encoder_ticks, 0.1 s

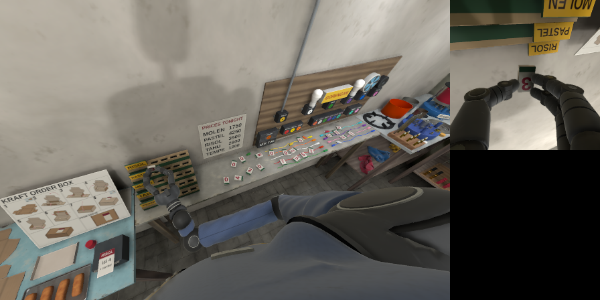R joints 22 19 -88 112 72 -8 -81, 622 147 266, 92 29 25, -32 94 10, 21, tips 0 -22 176, 15 21 178, -15 22 178. Torso joints 852. Base. Head -21 49. Camera 127 -32 884, 61 -23 -75, -36 -93 0
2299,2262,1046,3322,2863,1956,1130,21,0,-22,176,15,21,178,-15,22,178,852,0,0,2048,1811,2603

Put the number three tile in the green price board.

2262,2164,1118,3258,2921,1951,1050,6,0,-14,174,15,15,176,-15,14,175,852,0,0,2048,1811,2603
